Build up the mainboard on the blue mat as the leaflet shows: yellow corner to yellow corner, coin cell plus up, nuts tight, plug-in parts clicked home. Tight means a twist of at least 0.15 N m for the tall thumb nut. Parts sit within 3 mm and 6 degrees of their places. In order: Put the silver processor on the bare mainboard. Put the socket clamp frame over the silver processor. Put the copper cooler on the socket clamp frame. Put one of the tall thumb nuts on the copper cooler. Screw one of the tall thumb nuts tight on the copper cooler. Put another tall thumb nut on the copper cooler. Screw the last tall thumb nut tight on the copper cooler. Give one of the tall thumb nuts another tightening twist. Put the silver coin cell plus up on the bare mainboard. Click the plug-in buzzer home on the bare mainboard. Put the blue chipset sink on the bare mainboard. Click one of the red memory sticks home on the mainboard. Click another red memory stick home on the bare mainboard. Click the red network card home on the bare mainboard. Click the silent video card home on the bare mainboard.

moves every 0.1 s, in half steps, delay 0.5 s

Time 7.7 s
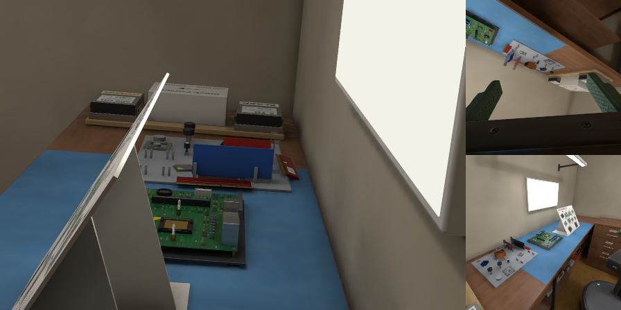C515 R349542573576560523449535578110e316443497

hold
B502500496
B509501486
B518503473
B526504460
B533505449
B539505440
B544505432
B547505427
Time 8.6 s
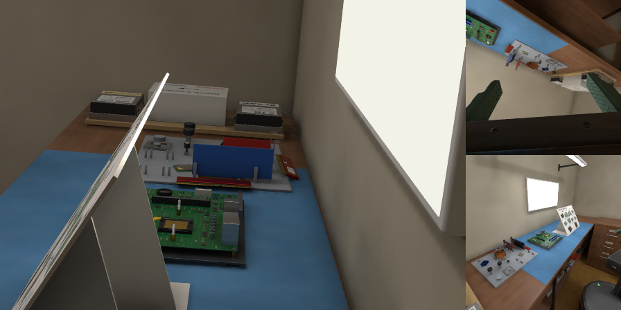C515 R353542575577560520452535580110e317443500

B548506426
B547506427
B545505430
B541505436
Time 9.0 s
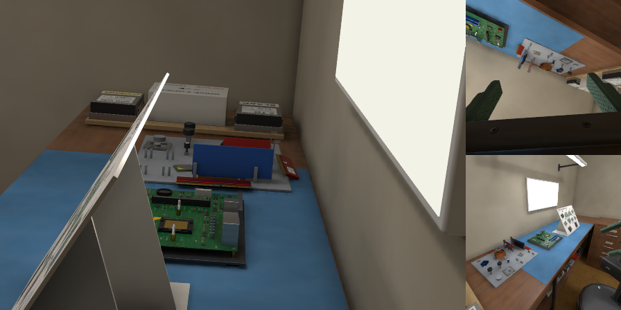C515 R372542582580560506467535588110e324443514

B535504444
B529504455
B521503467
B513502480
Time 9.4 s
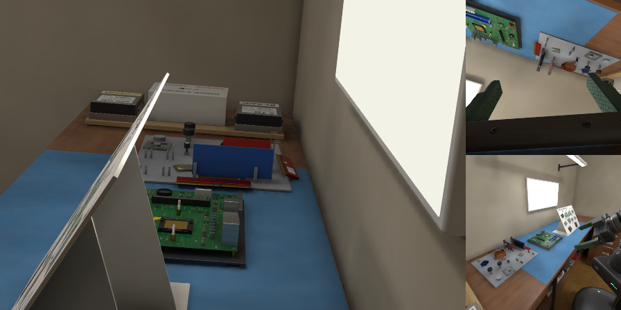C515 R398542585579560488487535593110e336443530

hold
hold
hold
hold
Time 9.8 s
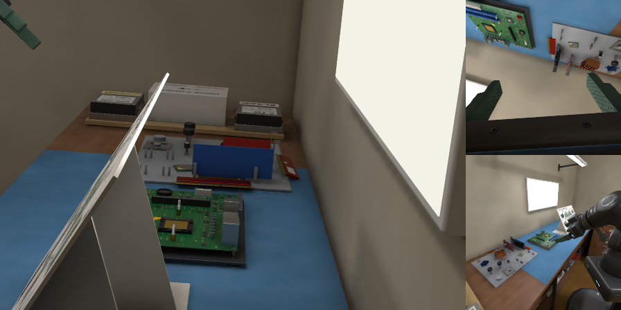C515 R415543585576560477500535593110e345443538

hold
E504500
E523502
E551504
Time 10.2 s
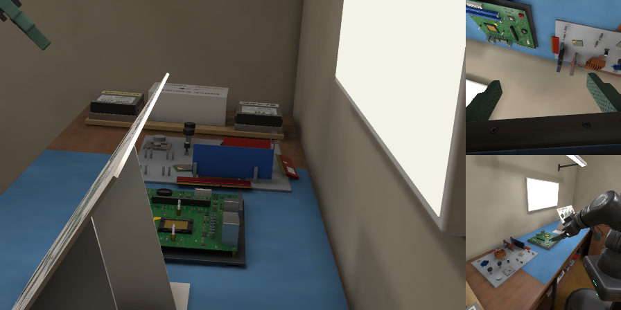C515 R416542584576560476502535594110e346443539

E573506
E576506
E556505
hold
hold
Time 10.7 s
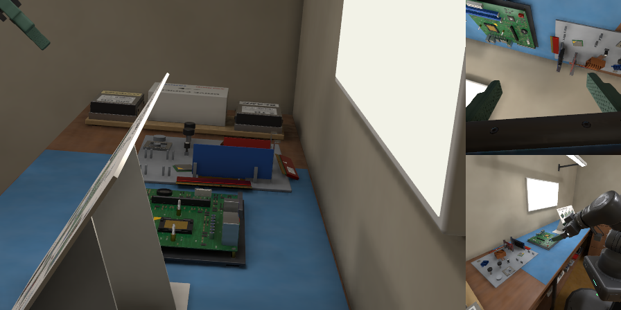C515 R416542584576560476501535594110e346443539

hold
hold
hold
hold
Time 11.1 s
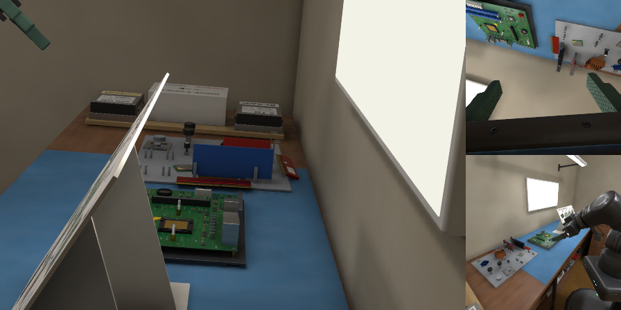C515 R416542584576560476501535594110e346443539

R520510503513508505460
R544524507530516512460
R572540512545526522460
R592554517556536528460
R605564521560546533464
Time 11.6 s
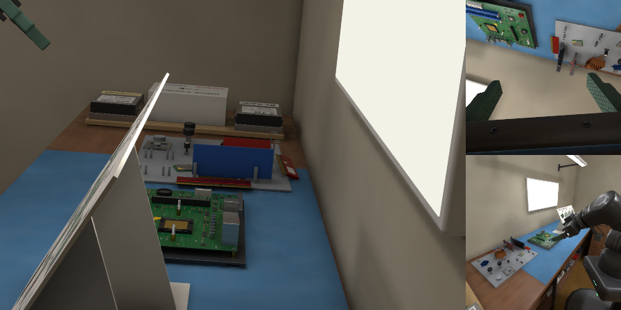C515 R416542584576560476501535594110e346443539

R609568522561552538500
R609570520558556541500
R609570520551558543500
R607572522544560545500
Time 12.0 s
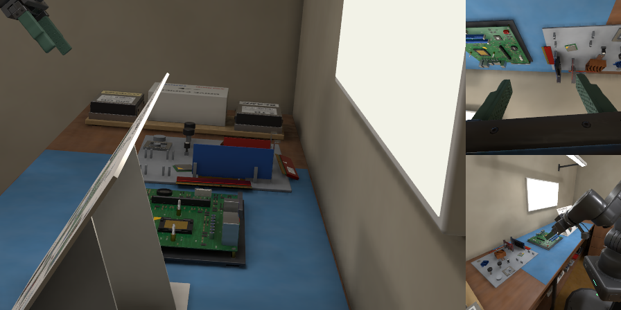C515 R430551586562577484517506598070e350443547

R602574522539560547500
R595572520533556547500
R587566517527552545500
R566550512519540536500
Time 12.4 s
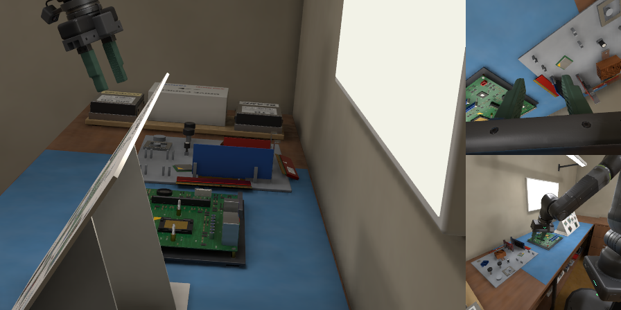C515 R454566591532595501558479579047e373448563

R544534509512526525500
R520514505506514513500
R504504501
R498498499
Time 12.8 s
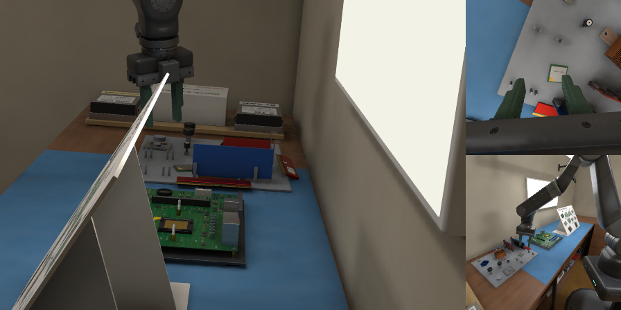C515 R475582595501598519591491541047e405463570

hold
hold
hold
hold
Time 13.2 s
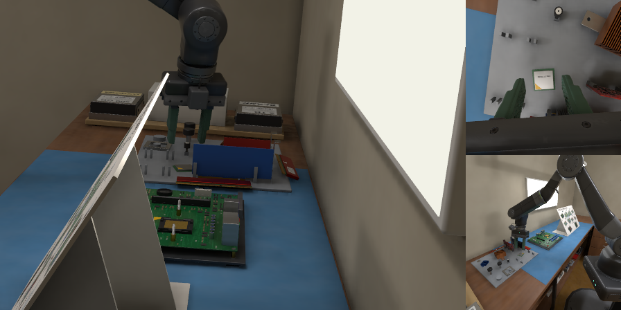C515 R481587596492597525596500529047e415470571

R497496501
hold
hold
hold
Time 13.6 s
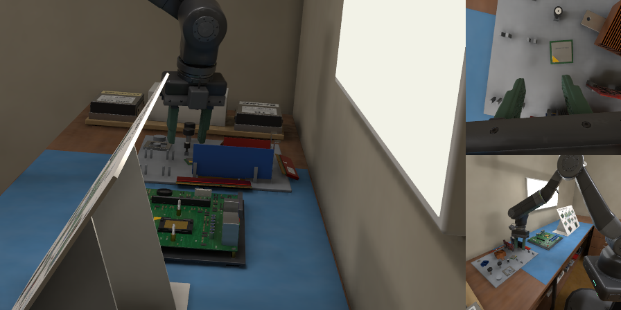C515 R481587596492597525596500529047e415470571

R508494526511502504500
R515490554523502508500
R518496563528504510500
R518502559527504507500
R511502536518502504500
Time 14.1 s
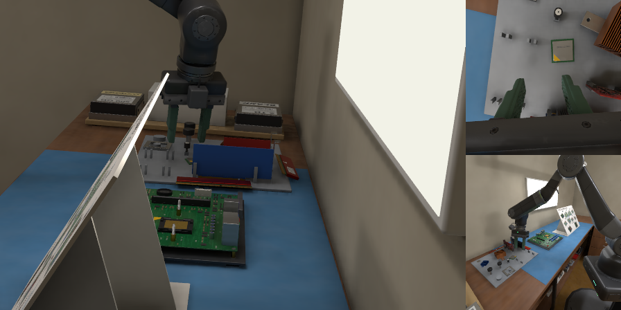C515 R481586596493597525596500529047e414470571

hold
hold
hold
hold
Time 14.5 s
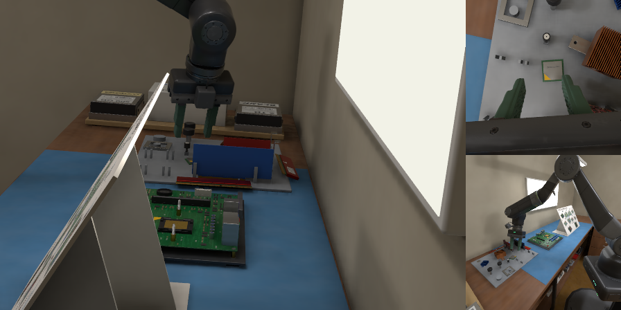C515 R485586607488591540596501527047e420475572

R497528501
R497556501
R497558501
R498540499
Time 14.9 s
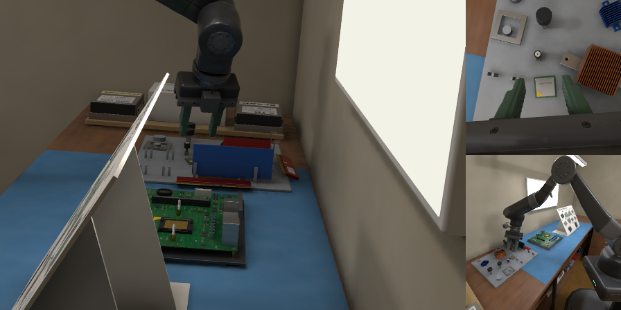C515 R486586610487589545596500527047e420476572

R498520499
R498506499
hold
R498498499
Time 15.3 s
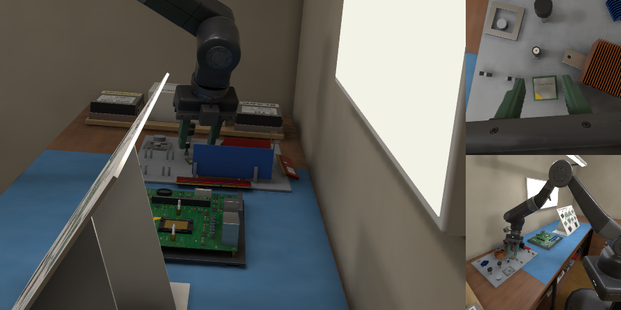C515 R486595610487589545596501527047e424480573

R498498499500500500470
hold
hold
hold
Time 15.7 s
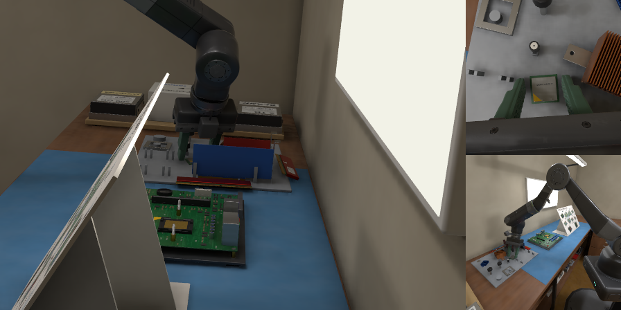C515 R486598610487589545596500527047e425482573

hold
hold
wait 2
R498468499
R496440494500504500500
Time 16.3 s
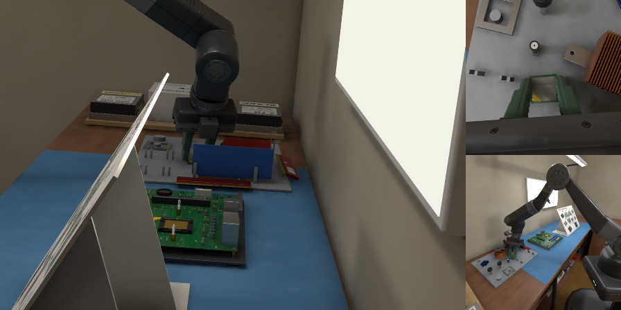C515 R486598610487589545596500527031e425482573

R484430473496514501500
R471440450490526503500
R456458419486540504500
R447476395482554504500
R448486379482562504500
R457490371484566503500
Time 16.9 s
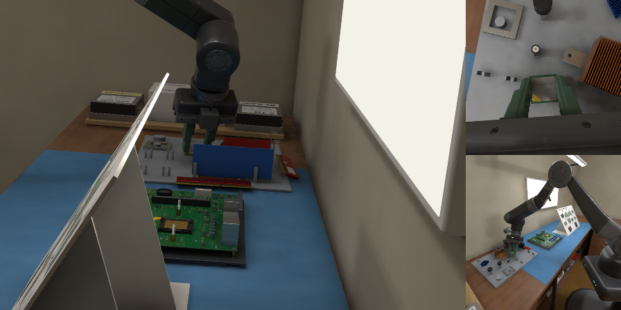C515 R485590609488589545597501524031e420475571

R472496366487570500500
R485498364489572496500
R494498363491574495500
R501500361494574494500
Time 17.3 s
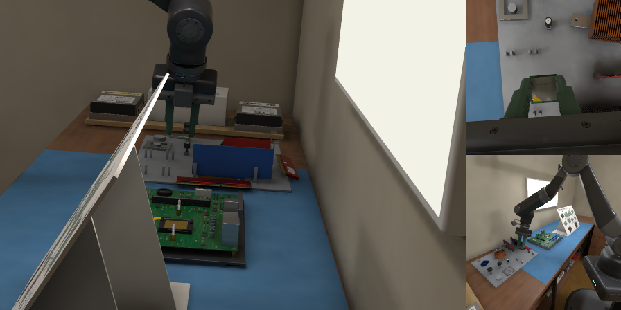C515 R476582590500593537599504490031e406462561

R512502360497572490500
R524502362500572487500
R539506367503568484500
R550510373506564483500
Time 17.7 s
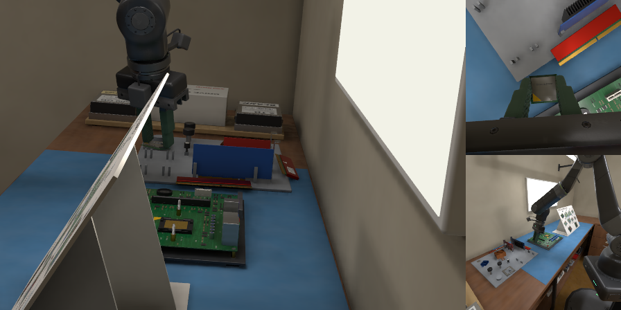C515 R470581561517595525581501441031e398455551

R550512390506556483500
R543518411506544487500
R530532445503526491500
R513544473502512494500
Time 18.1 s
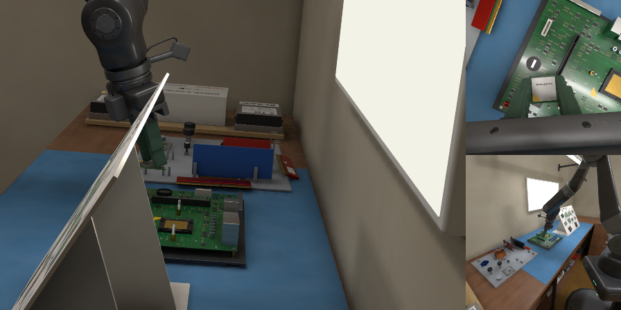C515 R474582531533594511539497408031e398456541

R503530492
R501510498500502500500
hold
hold
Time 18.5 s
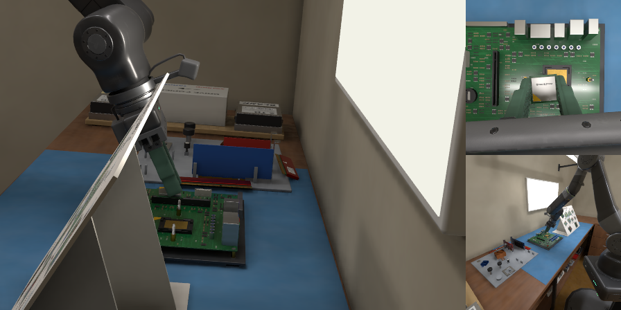C515 R484585509545589501502500400031e406461534

R497504501
R497508503
R497508503
R497506501
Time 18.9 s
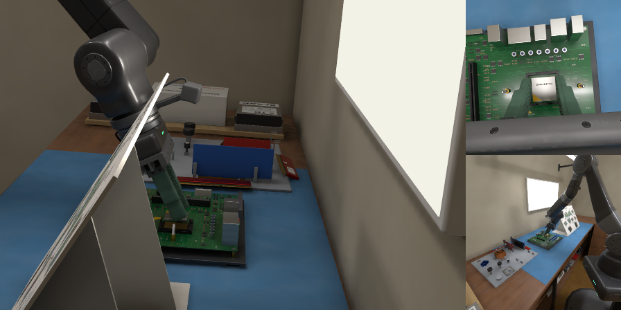C515 R485591507546589500499500400031e409463533

R499506502
R500506500
hold
hold
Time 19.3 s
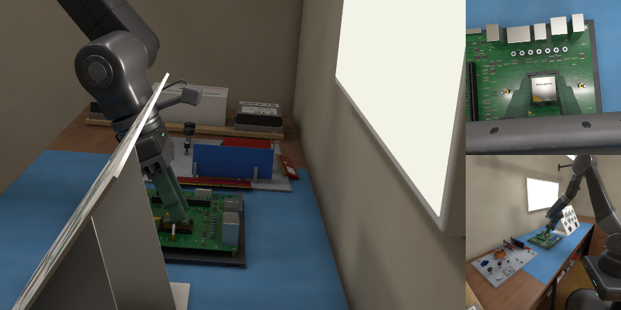C515 R485592508546589500499500400031e410464533

R497500501500500500510
hold
hold
hold
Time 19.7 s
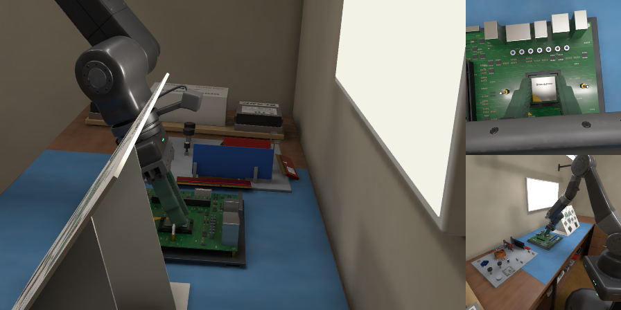C515 R485594508546589500499500400031e411464533

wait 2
R497484501
R497456503
R488442517496494499500
R471448541494486500500
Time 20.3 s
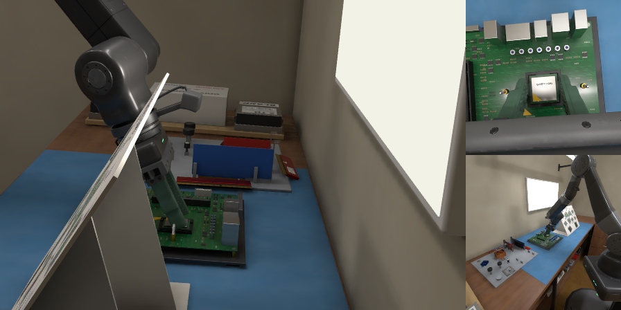C515 R485594508546589500499500400041e411465533

R455464571490476503521
R442480596488466504500
R438490612486460504500
R440492619486458504500
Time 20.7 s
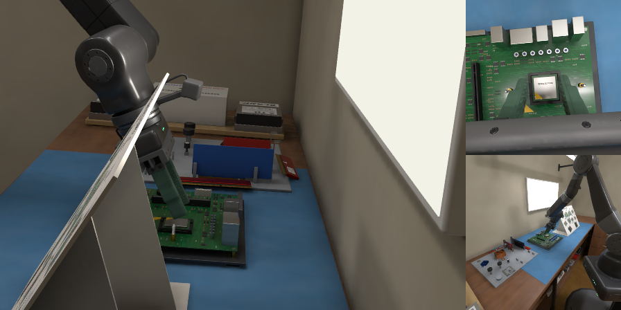C515 R484586509547589500500499400041e406460534

R447494624489458502500
R456496629491456501500
R465498632493454502500
R474500633494454500500
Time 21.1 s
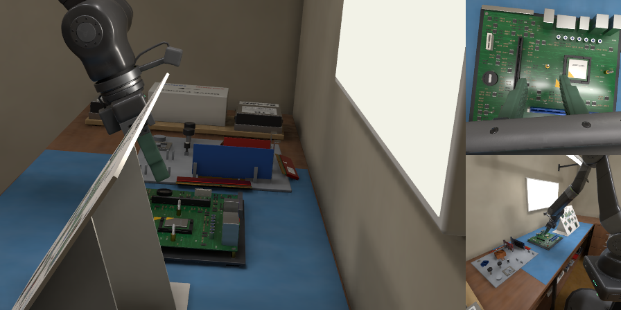C515 R473581528544590502524491403047e395454544

R479500635496454499500
R482500638498454499500
R489502638500452500500
R495506638501452503500
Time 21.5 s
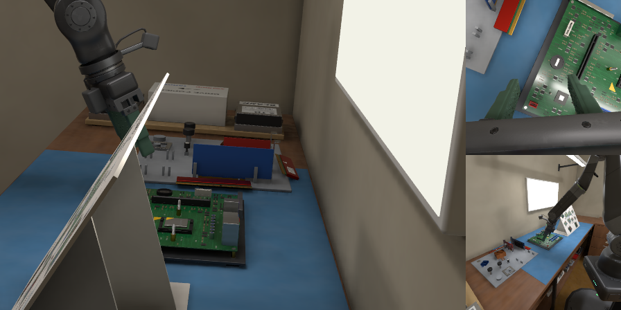C515 R463580556541591509554484417062e387451554

R502510636506452508500
R510512637511452512500
R520514634514452515500
R524516627516454516500
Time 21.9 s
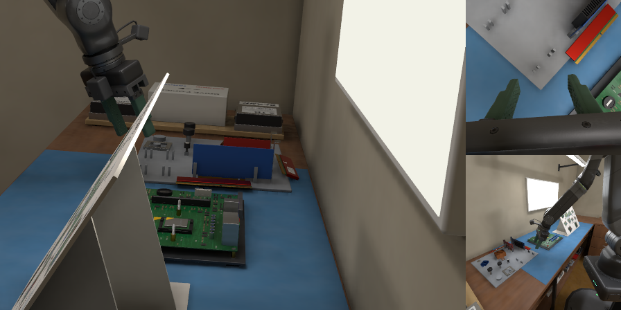C515 R460581585537591520579481441062e385452564

R522514609518460515500
R517508580516470510500
R512502546511482506500
R506500519
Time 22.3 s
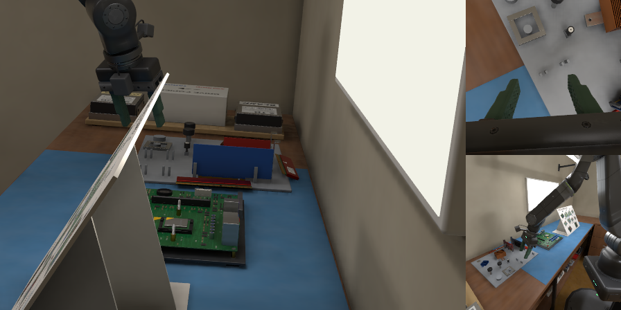C515 R462584614520592534595490472062e394458575

hold
R500498500
hold
R500514500
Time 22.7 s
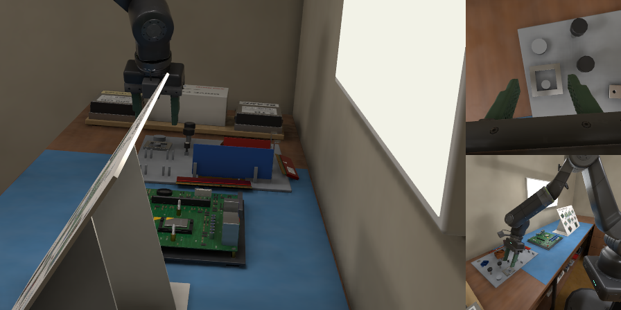C515 R465586632503589545600499494062e403466582

R502542501502500501500
R500556500
R501550498
R499532497
hold
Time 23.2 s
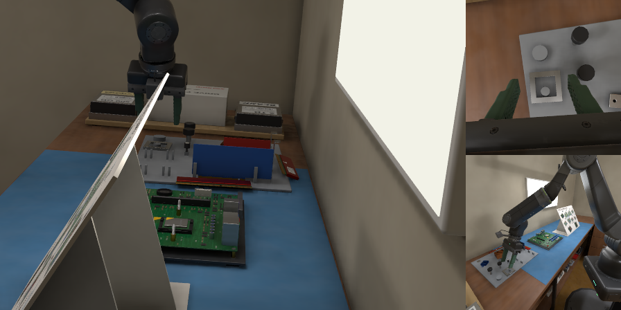C515 R466586633503589546600500494062e404467582

hold
R498498499
hold
R498498499500500500475
